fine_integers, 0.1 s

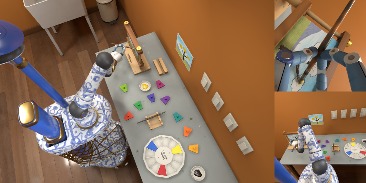R 469 411 990, 71 70 -11, 0 15 99, 4, tips 0 -14 145, 5 6 142, -5 6 142. Base. Camera 310 -584 2285, 9 42 -90, 93 -36 -8
46949,41133,99038,6667,18694,16117,416,0,-1357,14522,534,642,14246,-530,642,14245,0,0,0

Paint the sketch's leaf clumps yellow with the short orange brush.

46976,40850,99110,6664,18693,16125,593,0,563,13390,-1125,-654,12795,1138,-680,12867,3,4,-1
